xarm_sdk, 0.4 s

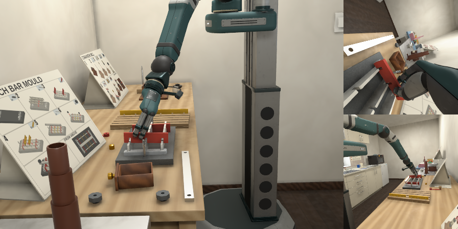R 438 636 79, 43 5 -90, 5 100 8, 3, tips 15 38 124, 22 56 125, 4 57 125. Base. Camera 352 1669 412, -1 -97 -26, -100 3 -5
arm.set_servo_cartesian([438.2, 635.9, 78.6, 174.8, 25.2, 174.9])
arm.set_gripper_position(28)
arm.move_thumb(15.4, 38.3, 123.7)
arm.move_index(21.7, 56.0, 125.1)
arm.move_middle(3.8, 57.0, 124.9)
base.move(0.0, 0.0, 0.0)

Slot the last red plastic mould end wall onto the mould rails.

arm.set_servo_cartesian([438.9, 636.4, 72.2, 174.7, 25.1, 174.9])
arm.set_gripper_position(0)
arm.move_thumb(16.3, 51.7, 118.6)
arm.move_index(20.9, 47.6, 121.9)
arm.move_middle(4.0, 52.9, 123.1)
